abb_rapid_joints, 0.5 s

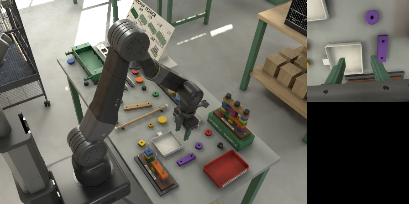R joints -2 33 101 0 51 0, 458 -55 103, -9 0 -100, 2 -100 0, 50. Torso joints 464. Base. Camera -89 -707 1143, 37 60 -71, 86 -51 1
MoveAbsJ [-1.6,33.1,101.1,-0.1,51.3,0.3], vmax, fine, tool0;
g_MoveTo 50.2;
Set_torso [463.9];
Set_base [0.0,0.0,0.0];

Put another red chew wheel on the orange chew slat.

MoveAbsJ [-0.9,43.9,82.7,0.2,55.3,-0.6], vmax, fine, tool0;
